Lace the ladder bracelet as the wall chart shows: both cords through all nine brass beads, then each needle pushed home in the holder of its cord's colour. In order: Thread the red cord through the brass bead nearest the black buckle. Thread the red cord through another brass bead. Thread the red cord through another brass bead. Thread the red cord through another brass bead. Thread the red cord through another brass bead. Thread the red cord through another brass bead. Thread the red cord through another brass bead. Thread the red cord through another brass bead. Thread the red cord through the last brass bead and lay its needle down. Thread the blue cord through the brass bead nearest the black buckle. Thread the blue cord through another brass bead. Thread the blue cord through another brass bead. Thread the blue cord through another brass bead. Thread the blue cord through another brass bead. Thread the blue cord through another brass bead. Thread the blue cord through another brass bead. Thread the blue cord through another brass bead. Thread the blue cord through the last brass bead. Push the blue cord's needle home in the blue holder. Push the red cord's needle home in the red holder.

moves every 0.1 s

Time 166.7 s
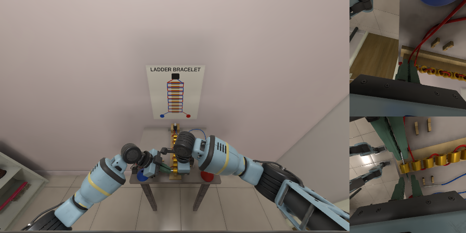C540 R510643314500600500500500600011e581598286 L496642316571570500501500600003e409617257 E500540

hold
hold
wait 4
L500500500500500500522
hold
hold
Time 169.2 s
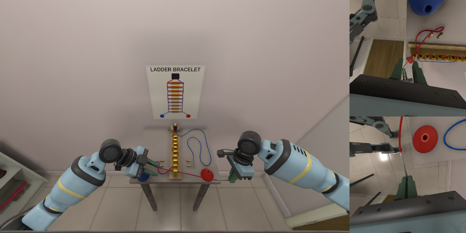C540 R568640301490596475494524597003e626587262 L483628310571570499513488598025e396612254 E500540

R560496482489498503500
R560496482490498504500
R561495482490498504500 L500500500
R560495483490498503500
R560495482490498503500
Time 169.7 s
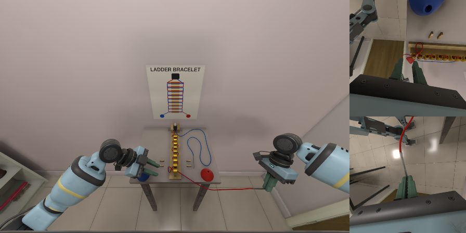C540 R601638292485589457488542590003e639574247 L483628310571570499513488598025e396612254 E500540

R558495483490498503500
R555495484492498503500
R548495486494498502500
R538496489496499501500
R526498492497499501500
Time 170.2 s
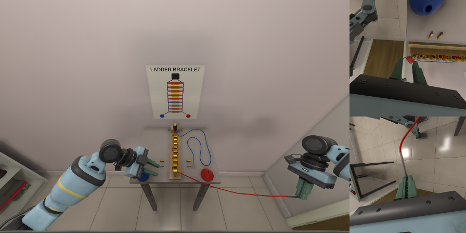C540 R627635284482582446484552584003e643567241 L483628310571570499513488598025e396612254 E500540

R516499495
R508500498
R503500499
hold
hold
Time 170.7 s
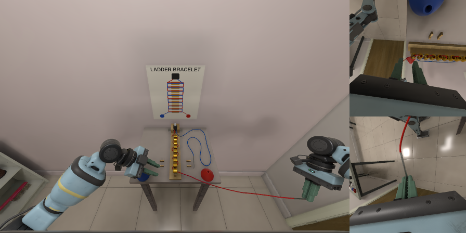C540 R630635283482582445483552584003e644566240 L483629310571571499513488598025e396612254 E500540

hold
R499500501500501499500
R495499501500504498500
R489498501499507496500
R481498501498514493500
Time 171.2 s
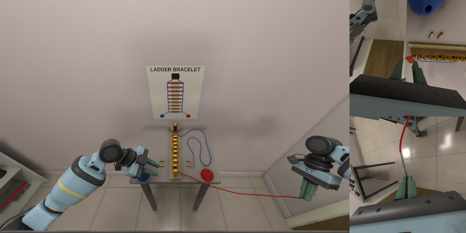C540 R627635283482582446493554584003e644566240 L483628310571571499513488598025e396612254 E500540

R472497503497520490500
R465496504496525487500e499500504
R460495505495529485500
R459495504495531485500
R459496504495531485500
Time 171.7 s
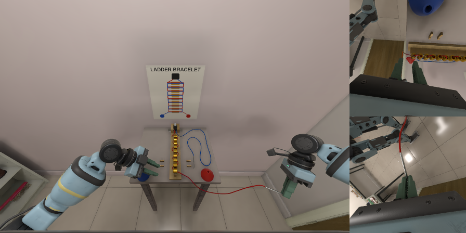C540 R607632286477584450548554569003e643567242 L483629310571571499513488598025e396612254 E500540

R459496504495531484500
R459495505496531485500
R459496505496532485500
R458497505497532485500
R458499505498532486500
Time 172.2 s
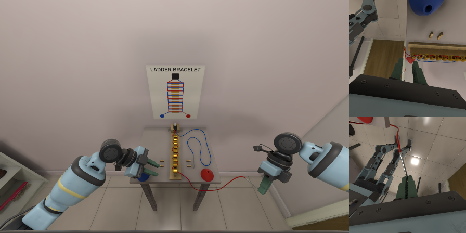C540 R584630288475587458590537524003e640572247 L483629310571571499513488598025e396612254 E500540

R458501505500533487500
R458503506502533488500
R458504506503533488500
R458504506503533488500
R459504506503532488500
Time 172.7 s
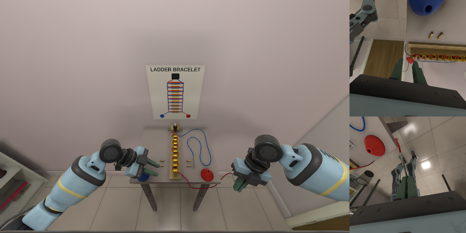C540 R561632291477595477593515468003e634580254 L483629310571571499513488598025e396612254 E500540

R459504507503533488500e477520525
R460505507503533488500
R460506508503530489500
R460508511503528490500
R461510514503527491500
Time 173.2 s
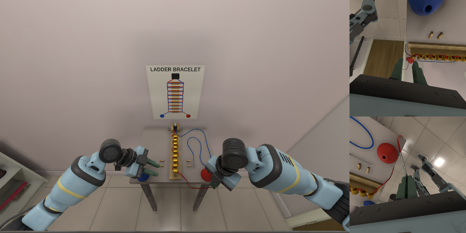C540 R539636296489599492563501423003e617592268 L483628310571571499513488598025e396612254 E500540

R461512516503525492500
R462513517502523493500
R464514519502523493500
R469515520502521494500
R474517520502519496500
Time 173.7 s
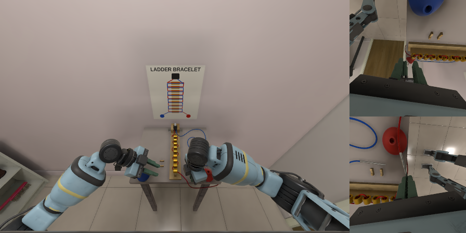C540 R520643306500600498526498404003e592601278 L483628310571571499513488598025e397612254 E500540

R480517521502517498500
R486517520501514499500
R492516516500510500500e488501502
R495516511500506501500e494501500
R497513506501503501500
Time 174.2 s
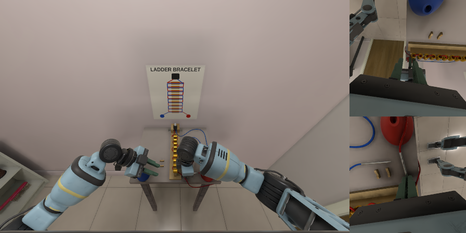C540 R514652315501600498506498400003e582604280 L483628310571571499513488598025e396612254 E500540

R499510501
R500506500
R500504500500500500500
R500502500
hold
hold
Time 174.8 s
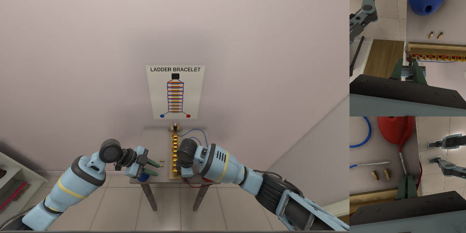C540 R514655315501600499506499400003e582605280 L483628310571571499513488598025e396612254 E500540

R500500499500500500513
hold
hold
hold
hold
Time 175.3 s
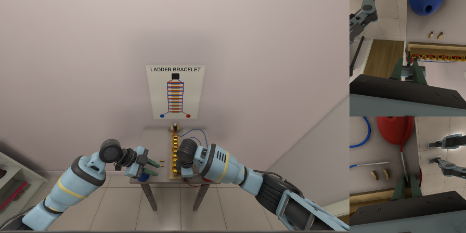C540 R514655315501600499506499400016e582605279 L483628310571571499513488598025e396612254 E500540

hold
hold
R500496501500500500506 L500500503503503500500
R500491501 L500500507506506500500
R500484500 L500499514511511500500
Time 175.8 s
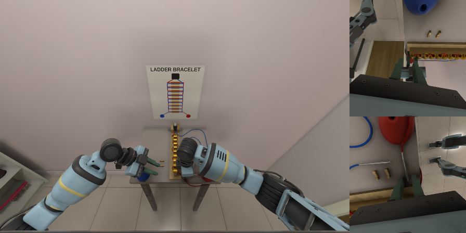C540 R514653315501600499506499400022e582604280 L483628311571571499517484597025e397611255 E500540

R500478500500499499500 L499499520516516500500
R501475502500497499500 L499499524521521499500
R502475505499493500500 L500500527523523499500
R505481509499485500500e505485512 L500499529524524500500
R508488514500478500500e507483512 L499498530525524500500
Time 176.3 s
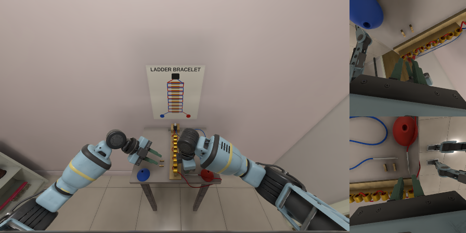C540 R515641317502600499518498402022e583599284 L483628325571570499550450571025e400608264 E500540

R511495518500472500500e508484510 L499499530525524500500
R511500520499468500500e508484509 L499499530525525500500
R512502521499466500500 L499499529525525500500
R512501521500465500500 L499498529525525500500
R512501521500465501500 L499499529525524500500
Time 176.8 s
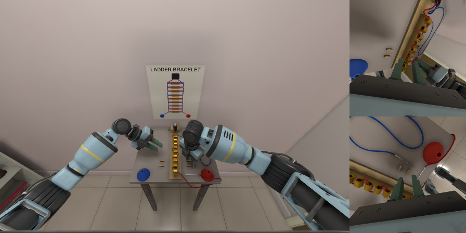C540 R521640328502600499570498428022e587591289 L483627341571570499570429513025e405602275 E500540

R512502521500465501500 L499498529525524500500
R512502521500466500500 L499499529525524500500
R511501520500467500500 L499499529524524500500
R509501516499473500500 L499499526522522500500
R508500513500479500500e502490505 L499498523519519500500
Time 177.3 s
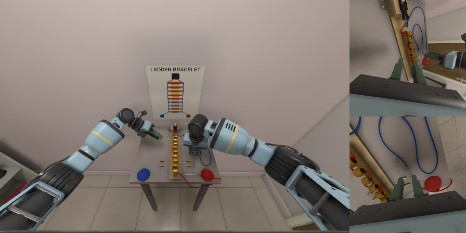C540 R528641338502600500598498481022e588585292 L482627356571570499561437452025e413595285 E500540

R504500508500487500500 L500499516514513500500
R502500504500493500500 L500500510509508500500
R500501501 L500500504505504500500
hold
hold
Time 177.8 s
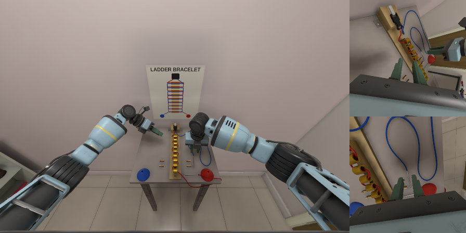C540 R529642341502600500600498494022e589583293 L483626361572570499553445435025e417592289 E500540

hold
R500504499
R500510498500501501500
R499517497500502501500
R499522497500503501500
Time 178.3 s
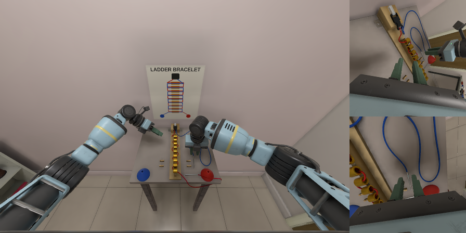C540 R529647340501600500600499492022e588585292 L483626361571570499553445435025e416592289 E500540

R499521497
R500517498
R500513500501501500500
R500512500
R500508500
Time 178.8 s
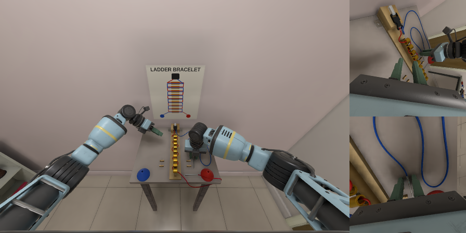C540 R528655339500600500599500490022e587589290 L483626361571570499553445435025e417592289 E500540

R500504500
R500503500
hold
hold
R500503500500500500478
L500500501
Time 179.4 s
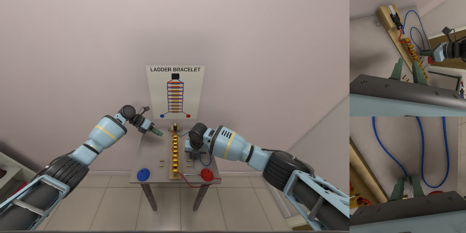C540 R528655339500600500599500490020e587590290 L482626361571570499553445435025e417592289 E500540

hold
hold
hold
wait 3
R500499500 L501502501503503500500
R500494500 L502504503506506500500
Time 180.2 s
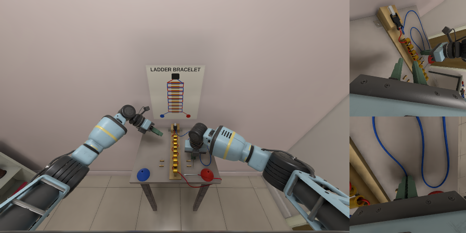C540 R528655339500600500599500490003e587590290 L483627361572570499552446433025e417592289 E500540

R500485502500501500500 L504506505511511500500
R500478503501504501500 L505508506517516500500
R500478507501510502500 L507512507521521500500
R500482512501517502500e500492505 L508514508523523500500
R499487518502524502500 L509514510523523500500
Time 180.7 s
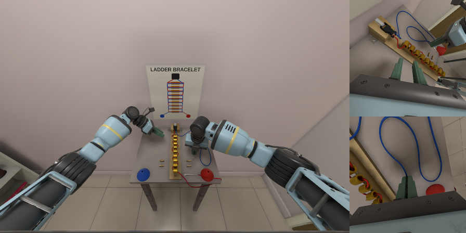C540 R528646342498600502597502475003e588586292 L486632364572570499526472407025e423591291 E500540

R500491523504530503500 L508515510522521501500
R500494525504533503500 L510516509517516501500
R501495525504534503500 L510516508511511500500
R500495525504534504500 L509514507506506500500
R500496525504534504500 L507512505
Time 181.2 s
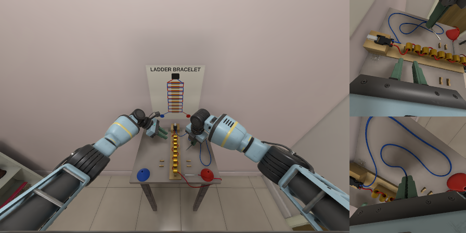C540 R529642355496599510565510425003e583586293 L491640369571570499500499400025e434586296 E500540

R498498524504535503500e485497505 L505508503501500500500
R496499523504534503500e483496505 L502504502
R494501519504530503500 L500501501
R492503515503526503500
R493504510502519502500
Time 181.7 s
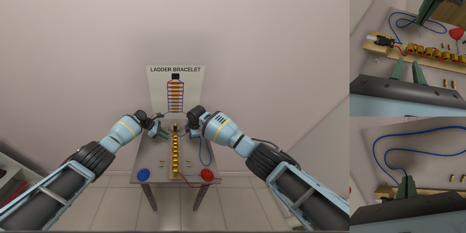C540 R526642367499598518511518402003e573585295 L492642370571570500500500400025e438585297 E500540

R495503506502512501500
R498501503501506500500
hold
hold
hold
R499501500 L501500500
